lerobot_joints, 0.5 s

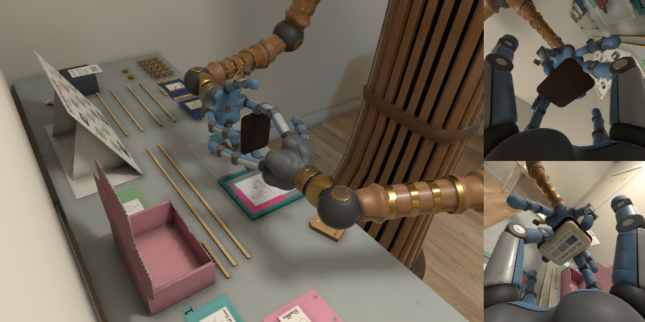R joints 76 20 -92 92 110 -74 1, 557 9 236, -1 100 0, 100 1 0, 65, tips 0 -43 178, 116 0 177, 0 42 178, -116 0 177. L joints 76 36 -105 92 128 -63 -98, 555 33 235, 0 -100 0, 0 0 -100, 99, tips 0 59 178, 116 0 177, 0 -60 178, -116 0 177. Torso joints 511. Base. Camera 988 649 744, -42 -66 -62, -86 52 3
{"right_j1.pos": 75.8, "right_j2.pos": 20.3, "right_j3.pos": -92.2, "right_j4.pos": 91.9, "right_j5.pos": 110.1, "right_j6.pos": -73.9, "right_j7.pos": 0.8, "right_grip.pos": 33, "right_thumb_x.pos": 0.0, "right_thumb_y.pos": -42.6, "right_thumb_z.pos": 178.3, "right_index_x.pos": 116.3, "right_index_y.pos": 0.0, "right_index_z.pos": 176.9, "right_middle_x.pos": 0.2, "right_middle_y.pos": 42.0, "right_middle_z.pos": 178.2, "right_ring_x.pos": -115.8, "right_ring_y.pos": 0.0, "right_ring_z.pos": 177.1, "left_j1.pos": 76.4, "left_j2.pos": 35.8, "left_j3.pos": -104.6, "left_j4.pos": 92.2, "left_j5.pos": 127.8, "left_j6.pos": -63.4, "left_j7.pos": -97.7, "left_grip.pos": 51, "left_thumb_x.pos": 0.0, "left_thumb_y.pos": 59.1, "left_thumb_z.pos": 178.3, "left_index_x.pos": 115.5, "left_index_y.pos": 0.0, "left_index_z.pos": 177.4, "left_middle_x.pos": -0.4, "left_middle_y.pos": -59.7, "left_middle_z.pos": 178.4, "left_ring_x.pos": -115.6, "left_ring_y.pos": -0.1, "left_ring_z.pos": 177.2, "t1.pos": 511.3, "forward.pos": 0.0, "left.pos": 0.0, "turn_left.pos": 0.0}

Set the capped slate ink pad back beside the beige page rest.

{"right_j1.pos": 75.8, "right_j2.pos": 20.3, "right_j3.pos": -92.2, "right_j4.pos": 92.0, "right_j5.pos": 110.1, "right_j6.pos": -73.8, "right_j7.pos": 0.8, "right_grip.pos": 26, "right_thumb_x.pos": 0.0, "right_thumb_y.pos": -34.6, "right_thumb_z.pos": 175.9, "right_index_x.pos": 115.9, "right_index_y.pos": 0.0, "right_index_z.pos": 177.1, "right_middle_x.pos": 0.3, "right_middle_y.pos": 30.6, "right_middle_z.pos": 174.8, "right_ring_x.pos": -115.5, "right_ring_y.pos": 0.0, "right_ring_z.pos": 177.3, "left_j1.pos": 76.3, "left_j2.pos": 35.7, "left_j3.pos": -104.5, "left_j4.pos": 92.2, "left_j5.pos": 127.8, "left_j6.pos": -63.4, "left_j7.pos": -97.7, "left_grip.pos": 63, "left_thumb_x.pos": 0.0, "left_thumb_y.pos": 73.2, "left_thumb_z.pos": 178.6, "left_index_x.pos": 130.5, "left_index_y.pos": 0.0, "left_index_z.pos": 169.4, "left_middle_x.pos": -0.3, "left_middle_y.pos": -72.8, "left_middle_z.pos": 178.6, "left_ring_x.pos": -130.6, "left_ring_y.pos": -0.1, "left_ring_z.pos": 169.2, "t1.pos": 511.3, "forward.pos": 0.1, "left.pos": 0.0, "turn_left.pos": 0.0}
